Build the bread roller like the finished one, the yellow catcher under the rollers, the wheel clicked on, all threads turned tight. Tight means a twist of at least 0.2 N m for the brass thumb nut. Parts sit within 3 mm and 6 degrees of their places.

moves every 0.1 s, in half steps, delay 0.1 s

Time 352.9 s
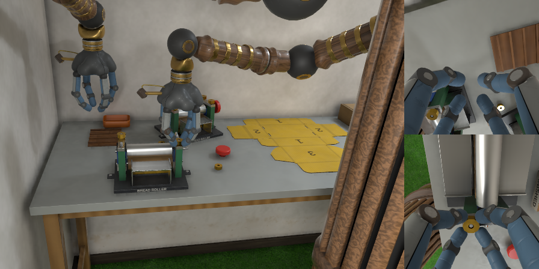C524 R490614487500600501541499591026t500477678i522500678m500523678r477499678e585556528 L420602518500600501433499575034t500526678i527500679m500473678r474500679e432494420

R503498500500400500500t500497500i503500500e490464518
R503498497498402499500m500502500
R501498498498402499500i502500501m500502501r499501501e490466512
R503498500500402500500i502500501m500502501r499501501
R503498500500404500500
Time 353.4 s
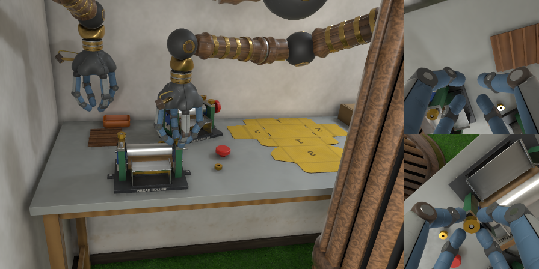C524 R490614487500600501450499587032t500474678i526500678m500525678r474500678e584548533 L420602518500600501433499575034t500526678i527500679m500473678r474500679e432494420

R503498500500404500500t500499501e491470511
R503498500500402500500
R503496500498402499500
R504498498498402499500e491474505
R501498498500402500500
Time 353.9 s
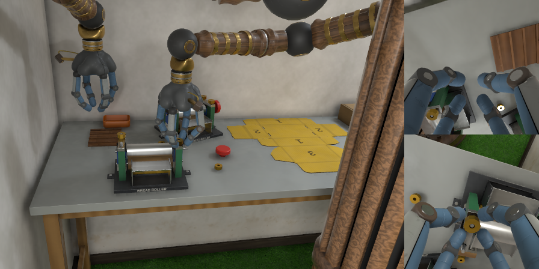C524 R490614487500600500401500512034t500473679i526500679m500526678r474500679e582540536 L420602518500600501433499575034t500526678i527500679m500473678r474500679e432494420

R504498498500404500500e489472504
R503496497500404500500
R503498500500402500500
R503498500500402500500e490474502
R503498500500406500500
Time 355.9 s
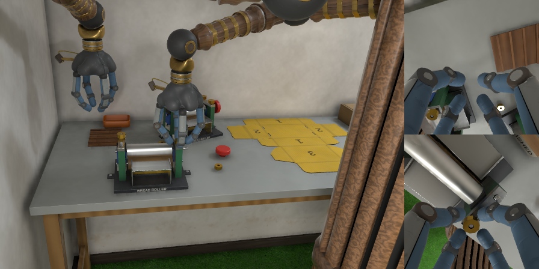C524 R490614487500600501594500533034t500473679i526500679m500526678r474500679e576517539 L420602518500600501433499575034t500526678i527500679m500473678r474500679e432494420

hold
R503500500500498500500
R503498500
Rt500503499i498500500m500499500r502500500
Rt500506499i495500500m500496500r504500500
Rt500505500r505500500
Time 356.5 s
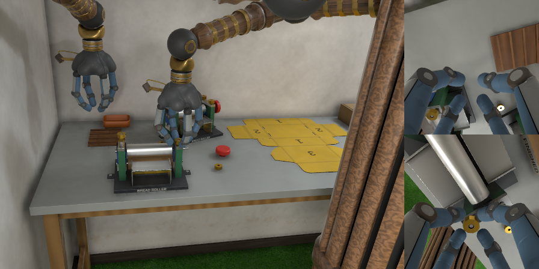C524 R490614487500600500591500542032t500475679i526500679m500526678r475500679e577517539 L420602518500600501433499575034t500526678i527500679m500473678r474500679e432494420

R503498500500506500500t500504500i495500500m500496500r505500500
R503498500500514500500t500499500i495500500m500496500r505500500
R503498500500544500500i499500500m500495500r500500499e494500495
R504498498500576500500t500505498i495500497m500495498r506499497
R503500497500590500500t500513494i484501490m500485491r517499490e501524496
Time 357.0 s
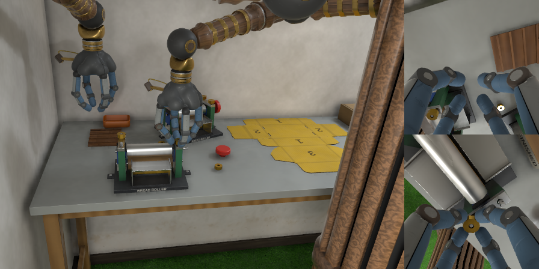C524 R490614487500600500598499518025t500477679i521499680m500521679r477501679e577517539 L420602518500600501433499575034t500526678i527500679m500473678r474500679e432494420

R501500498502594501500t500519490i474501484m499476484r527499484
R503498500502594501500t500520489i472501482m499473482r529499482
R503496500500594500500
R503496500500594500500m497474483r528497483e501516496
R503496500502594501500m496474483
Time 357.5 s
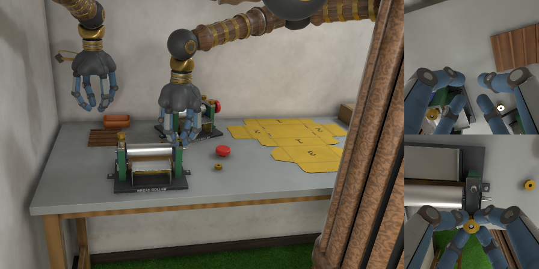C524 R490614487500600500576500435020t500481678i520499678m503520678r480503678e578523539 L420602518500600501433499575034t500526678i527500679m500473678r474500679e432494420

R503496500502594501500m495474483r527495483e497508495
R503496500500594500500
R503496500500594500500i473503483
R503496500500594500500e499514494
R503496500500592500500
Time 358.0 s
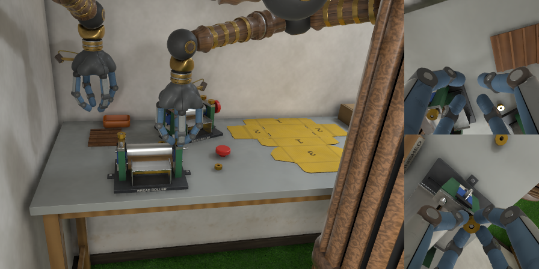C524 R490614487500600500496500400020t500481678i520499678m503520678r480503678e579527539 L420602518500600501433499575034t500526678i527500679m500473678r474500679e432494420

R503496500500592500500i473504483m494474483r527495483e499514494
R503496500502594501500
R503496500502594501500e499516494
R503496500499594502500
R503496500499594502500e502520494
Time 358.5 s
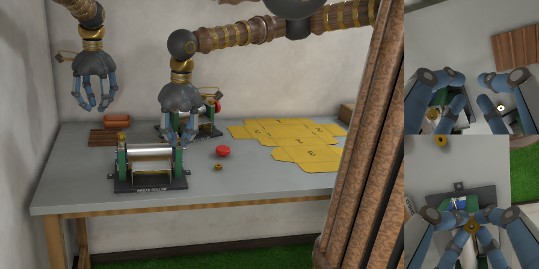C524 R490614487500600501420501440020t500481678i520499678m502520678r480503678e580532538 L420602518500600501433499575034t500526678i527500679m500473678r474500679e432494420

R503496500500594500500
R503496500500594500500t501518489i473505483m494474483r527494483e498516490
R503496500502594501500
R503496500502594501500
R503496500500596500500e500522490
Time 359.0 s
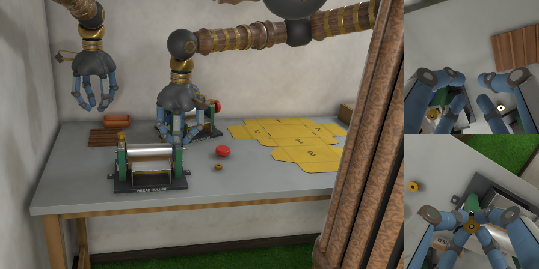C524 R490614487500600500403500525020t500481678i520499678m502520678r480502678e582538537 L420602518500600501433499575034t500526678i527500679m500473678r474500679e432494420

R503496500500598500500
R503496500502598501500t501519489i473506483m493474484e500520490
R503494500502598501500
R503496500502598501500e502524488
R503496500502598501500
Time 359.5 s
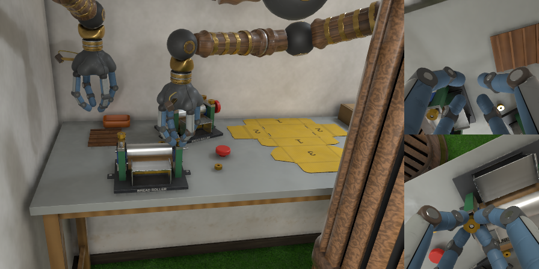C524 R490614487501600500462500593019t500481678i519498678m502519677r481503678e583544535 L420602518500600501433499575034t500526678i527500679m500473678r474500679e432494420

R503494500502600501500t501519489i473509483m491476485r526491484e501526486
R503494500500600500500t501519489i473512483r525489484
R503494500502600501500t501519488i474513483m488476484r524487484e501524483
R503494500502600501500
R504496501502582501500t501519488i475516483m484476484r524484484e500520484
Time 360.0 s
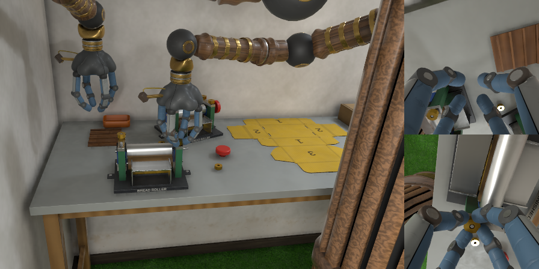C524 R489614487500600500551500586018t500481678i517494677m507518677r482508677e584552530 L420602518500600501433499575034t500526678i527500679m500473678r474500679e432494420

R506494499500544500500t501518488i478519484m482477485r526480483
R507494498t502518489i479522486m480479486r526476483
R504498498500498500500t502518489m479479486r526475483
Rt502518489m478479486
R504496498502500501500t502518489i480522486
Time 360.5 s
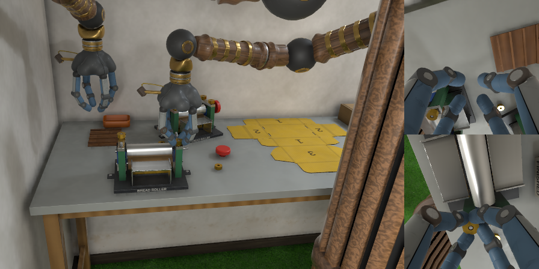C524 R489614487500600499572500570016t500482677i515492676m508517676r481511677e584553530 L420602518500600501433499575034t500526678i527500679m500473678r474500679e432494420

Rt502519489
Rt502519488
Rt502519488
R504498498500506500500t502519488
R504498498500510500500t502519488
R505496497502512501500t502519488
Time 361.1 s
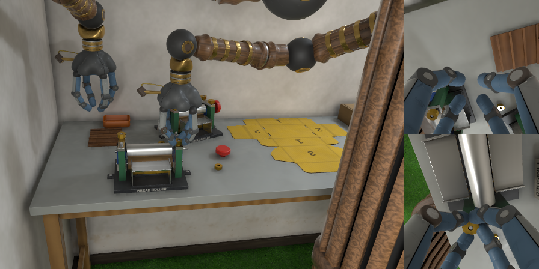C524 R489614488500600499573500569016t500482677i515492676m507517676r481511677e585554530 L420602518500600501433499575034t500526678i527500679m500473678r474500679e432494420

R505496497502512501500t502519488
R504498498500512500500t502519488
R505498497500510500500t502519488
Rt502519488
Rt502519488
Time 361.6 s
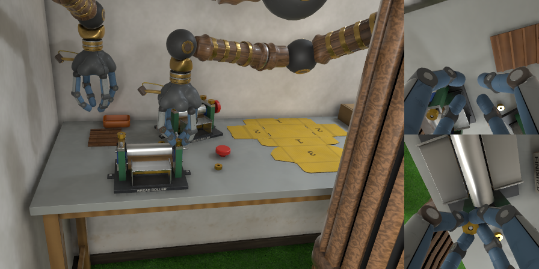C524 R489614488500600500577500563016t500482677i515492676m508517676r481511677e585555529 L420602518500600501433499575034t500526678i527500679m500473678r474500679e432494420

Rt503519488
Rt503519488
R504498498500500500500t503519488
Rt503519488
Rt503519487
Rt503519487
Rt502517490i481514488m487479487r526483484
R504498498502504501500t501507496i493504496m492492496r511494495
R505496497502506501500t500499500i501500500m499500500r500499500
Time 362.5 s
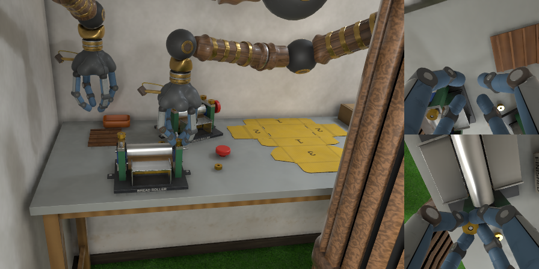C524 R489614488500600500577500564016t500482677i514491676m508517676r481512677e585554529 L420602518500600501433499575034t500526678i527500679m500473678r474500679e432494420

Rt500499500m499501500r499499500
Rt500499500i502502500m498502500r498499500
R506482499500498500500t500499500i502502500m498503500r497499500
R510462500500494500500t500496499i505503500m498505500r495498500
R526452509500474500500t500492500i511506501m495509501r492494501
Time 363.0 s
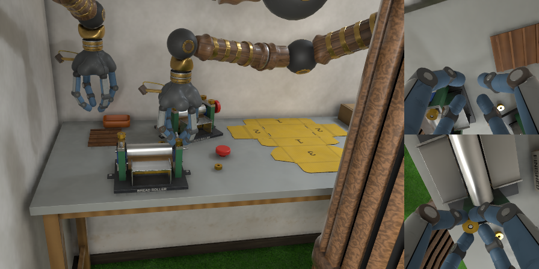C524 R490612488500600500577500563022t500478678i518491676m508520676r479512677e585553530 L420602518500600501433499575034t500526678i527500679m500473678r474500679e432494420

R544454518500450500500t500493501i510506502m494508502r493492502e522476539
R560480528500434500500i508505502m495506502r495492501e539482547
R567518532501424498500i503503502r497495501e553498546
R569550533500422497500i502502501m498502501r499497501e558510540
R567566532500422497500e559512536
